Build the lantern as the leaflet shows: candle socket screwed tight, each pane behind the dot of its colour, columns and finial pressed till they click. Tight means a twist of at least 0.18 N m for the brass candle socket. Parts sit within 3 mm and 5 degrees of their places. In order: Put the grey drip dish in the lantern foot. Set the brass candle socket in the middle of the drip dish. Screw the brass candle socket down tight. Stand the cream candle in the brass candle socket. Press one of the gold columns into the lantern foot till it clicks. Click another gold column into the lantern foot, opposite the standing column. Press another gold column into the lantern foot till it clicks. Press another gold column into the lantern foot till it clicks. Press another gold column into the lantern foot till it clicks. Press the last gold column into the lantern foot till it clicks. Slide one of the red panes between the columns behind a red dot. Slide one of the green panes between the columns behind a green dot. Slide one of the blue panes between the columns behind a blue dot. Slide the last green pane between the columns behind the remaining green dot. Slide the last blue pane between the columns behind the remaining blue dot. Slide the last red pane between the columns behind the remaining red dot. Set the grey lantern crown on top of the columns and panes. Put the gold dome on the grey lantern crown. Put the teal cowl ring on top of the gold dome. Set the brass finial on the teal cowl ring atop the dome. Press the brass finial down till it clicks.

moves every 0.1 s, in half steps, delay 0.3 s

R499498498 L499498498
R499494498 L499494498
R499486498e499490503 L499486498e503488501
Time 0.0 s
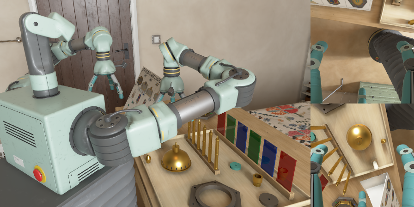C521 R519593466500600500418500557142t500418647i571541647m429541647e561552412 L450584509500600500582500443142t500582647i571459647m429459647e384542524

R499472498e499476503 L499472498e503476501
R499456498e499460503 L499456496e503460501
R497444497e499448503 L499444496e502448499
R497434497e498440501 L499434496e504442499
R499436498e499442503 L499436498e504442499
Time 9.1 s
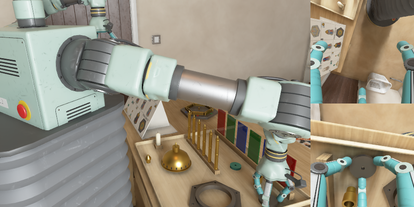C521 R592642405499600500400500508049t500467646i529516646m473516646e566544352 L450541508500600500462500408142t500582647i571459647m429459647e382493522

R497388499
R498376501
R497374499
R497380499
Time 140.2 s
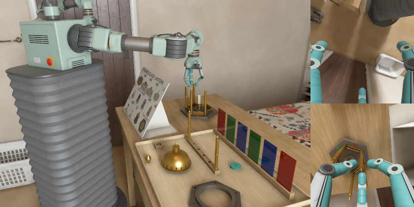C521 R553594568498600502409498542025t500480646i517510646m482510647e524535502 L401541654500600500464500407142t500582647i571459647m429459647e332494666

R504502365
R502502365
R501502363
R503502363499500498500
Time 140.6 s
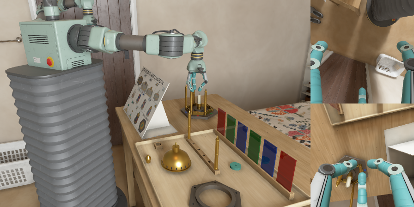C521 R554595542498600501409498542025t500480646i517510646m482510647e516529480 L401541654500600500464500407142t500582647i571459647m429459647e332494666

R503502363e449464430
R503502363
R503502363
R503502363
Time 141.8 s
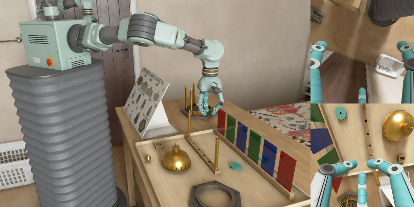C521 R557598477499600501409499542025t500480646i517510646m482510647e495514453 L401541654500600500464500407142t500582647i571459647m429459647e332494666

R502508386
R501516416
R501518449499500498500
R499512475
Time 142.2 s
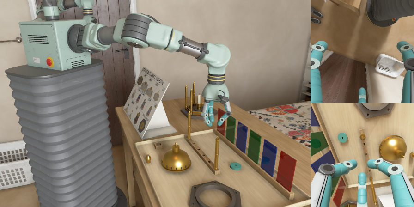C521 R557598455499600500409499542025t500480646i517510646m482510647e492515451 L401541654500600500464500407142t500582647i571459647m429459647e332494666

hold
hold
hold
hold
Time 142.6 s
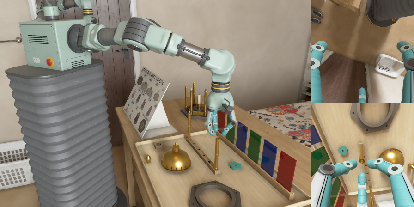C521 R558602443499600500409499542025t500480646i517510646m482510647e493517451 L401541654500600500464500407142t500582647i571459647m429459647e332494666

R498512501
R498528501
R496542501
R497544499
R498538501
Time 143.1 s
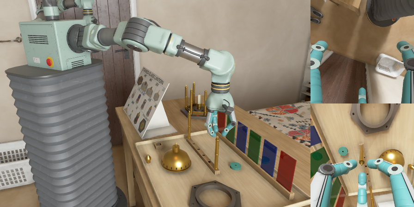C521 R558602443500600500409500542025t500480646i517510646m482510647e493517451 L401541654500600500464500407142t500582647i571459647m429459647e332494666

R497528499e504520505
Re503512503
R496504499
hold
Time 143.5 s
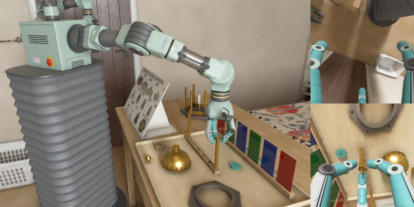C521 R558610443500600500409500542025t500480646i517510646m482510647e495522452 L401541654500600500464500407142t500582647i571459647m429459647e332494666

Rt500503500i497498500m503498500
Rt500504500i496498500m504498500
Rt500504500i496498500m504498500
Rt500504500i496498500m504497500
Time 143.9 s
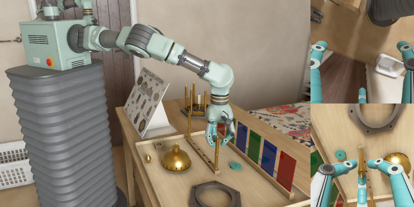C521 R558612443500600500409500542023t500480646i517510646m483510647e495523452 L401541654500600500464500407142t500582647i571459647m429459647e332494666

Rt500504500i496498500m504497500
Rt500504500i496498500m504497500
Rt500504500i496497500m505498500
Rt500501500i499499499m502499499
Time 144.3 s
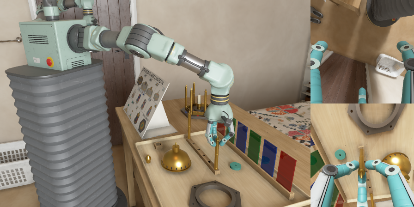C521 R558612443500600500409500542014t500485646i513507647m487507647e495523452 L401541654500600500464500407142t500582647i571459647m429459647e332494666

Rt500508496i489494493m512493493
Rt500516491i480488486m521488485
Rt500520487i474485480m526485479
Ri475486482m525485481
hold
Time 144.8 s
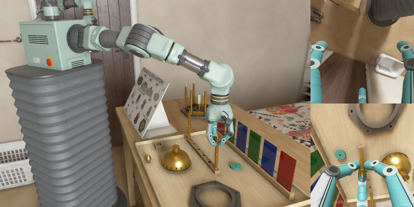C521 R558612443500600500409500542008t500488646i510506646m490506647e495523452 L401541654500600500464500407142t500582647i571459647m429459647e332494666

Rt500519489i476486482
hold
hold
R497478499
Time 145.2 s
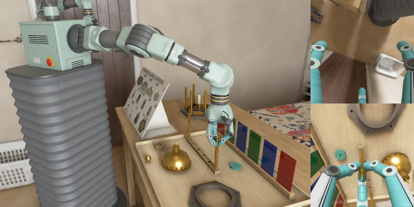C521 R558612443500600500409500542007t500488646i510506646m490506646e495523452 L401541654500600500464500407142t500582647i571459647m429459647e332494666

R497458503
R497436518499502498500
R497426543
R495440579500502500500e491468497
R496460608500502500500e499480503
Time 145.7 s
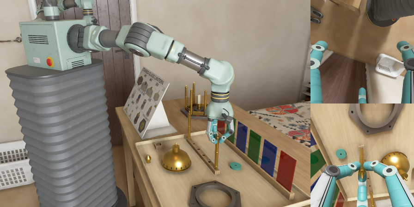C521 R558607444500600500409500542007t500488646i510506646m490506646e493520451 L401541654500600500464500407142t500582647i571459647m429459647e332494666

R496482629
R498490635500504500500
R499494637
R501494636
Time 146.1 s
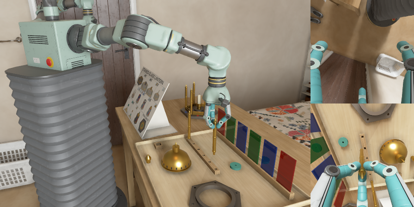C521 R558599459500600499410501543007t500488646i510506646m490506646e492515451 L401541654500600500464500407142t500582647i571459647m429459647e332494666

R506494634500502500500
R511494635500504500500
R517494635
R523494633503504501500
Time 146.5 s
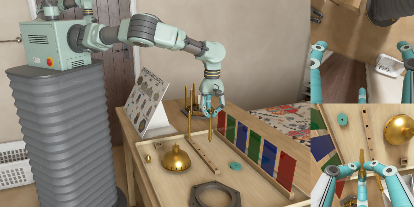C521 R559599482500600499411501545007t500488646i510506646m491506646e498515456 L401541654500600500464500407142t500582647i571459647m429459647e333494666

R531494631m523484482
R536494629502502499500
R544494627500502500500
R548494625500504500500
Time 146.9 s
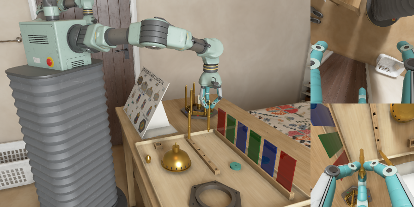C521 R562598502500600499411500547007t500488646i510506646m490506646e504518462 L401541654500600500464500407142t500582647i571459647m429459647e332494666

R552494624
R553494624e553548624
R553496622499502498500
R550496614
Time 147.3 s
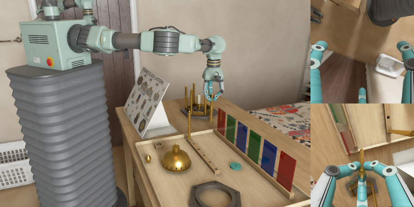C521 R571598525499600500412499548007t500488646i509506646m490505646e517530481 L401541654500600500464500407142t500582647i571459647m429459647e332494666

R539504591499502498500
R525514561499502498500
R512514532
hold
